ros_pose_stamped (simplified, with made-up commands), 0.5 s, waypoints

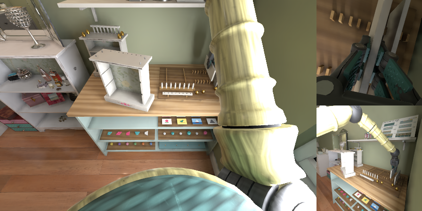R 771 -762 121, 34 -17 -92, -46 -89 0, 9. Base. Camera 123 -34 614, 63 -28 -73, -42 -91 0
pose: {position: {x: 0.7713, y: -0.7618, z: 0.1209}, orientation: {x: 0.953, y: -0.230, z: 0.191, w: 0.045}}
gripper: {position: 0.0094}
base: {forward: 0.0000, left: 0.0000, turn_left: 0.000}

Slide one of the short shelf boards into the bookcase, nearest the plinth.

pose: {position: {x: 0.6530, y: -0.6109, z: 0.1273}, orientation: {x: 0.950, y: -0.227, z: 0.195, w: 0.083}}
gripper: {position: 0.0001}
